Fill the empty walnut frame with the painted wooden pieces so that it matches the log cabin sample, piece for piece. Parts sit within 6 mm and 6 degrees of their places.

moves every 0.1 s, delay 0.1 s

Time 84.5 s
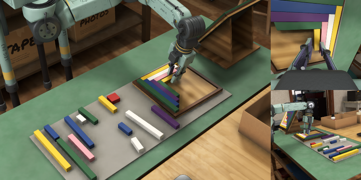C541 R539728537484597520441474576024e498669600

R495500496e500496498
R491500494
R490500498
R492500504
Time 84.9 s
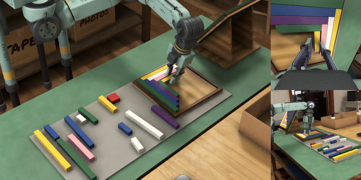C541 R537727536484597521441474576024e498668600

R495500506
hold
R501500499
R502498497
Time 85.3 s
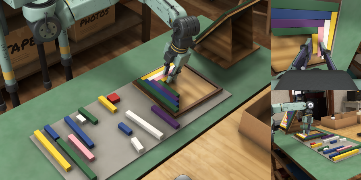C541 R535727537484597520441474576024e497668602

R504492495
R503485493
R493486489499496499500e499491495
R480491485499490499500e497491500
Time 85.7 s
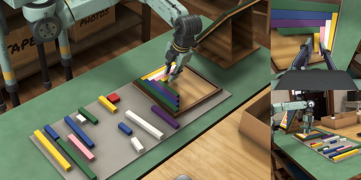C541 R536724535484597520441474576024e498667600

R468496480499485498500e496492503
R461498475498482498500e496492503
R458499472498481498500e497492501
R457499472498481498500e497491500
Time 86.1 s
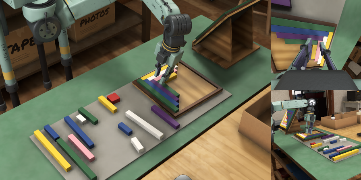C541 R524722527483597515427477564024e496663600

R456499472498481498500
R457500473498481498500e502503497
R457500472498480498500e504505494
R458501472498480498500e506507491
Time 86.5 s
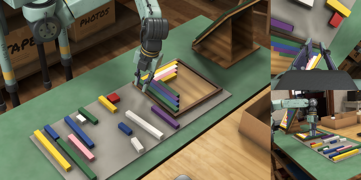C541 R506722516484598509411482542024e496661599

R458500472499481497500e507506486
R457500472499481497500e506502482
R456500472499480497500e507504478
R458500473499480498500e506500475
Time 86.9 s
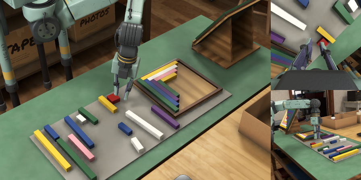C541 R488722505487599503402487517024e498662593

R457500472499480498500e507502470
R458500472500481497500e506500465
R457500472500481497500e506503460
R457500472500481497500e503501456
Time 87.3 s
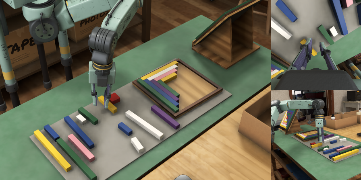C541 R468722492492600499401492485024e501663576

R458500473500481498500e501503453
R457501472501480498500e498502449
R458502472501480498500e493497448
R458504473501480497500e491503446
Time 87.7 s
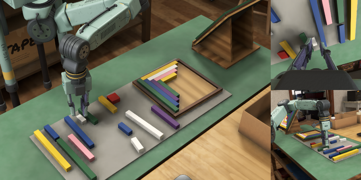C541 R453722482496600498407495462024e501663561

R462506476501483497500e489503451
R469509480501486498500
R477508486500489499500
R486505492500493500500
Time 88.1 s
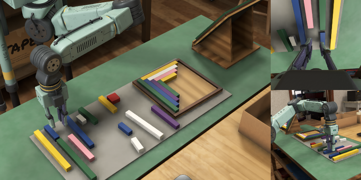C541 R437724472500600500419500441024e496663540

R493502496
hold
R500500500499500500500
hold
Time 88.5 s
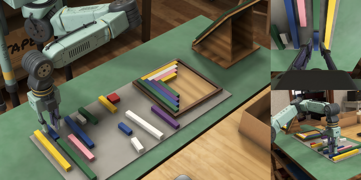C541 R433726470500600501423500436024e494662536

hold
hold
R500504500
R500508500
